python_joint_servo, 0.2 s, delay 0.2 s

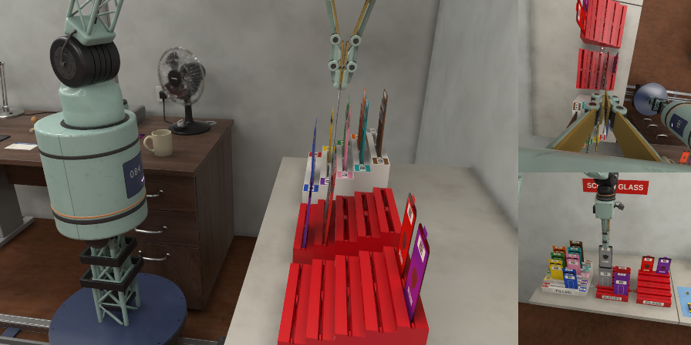R joints 19 28 92 -1 62 71, 745 -256 362, -4 0 -100, -100 -1 4, 0. Torso joints 163. Base. Camera 731 -1137 535, -16 90 -40, 99 17 0
arm.servo_j([0.337, 0.483, 1.609, -0.017, 1.088, 1.233])
arm.gripper.move(0.000)
torso.move(0.163)
base.move(0.000, 0.000, 0.000)

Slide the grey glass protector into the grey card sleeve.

arm.servo_j([0.332, 0.505, 1.626, -0.017, 1.049, 1.239])
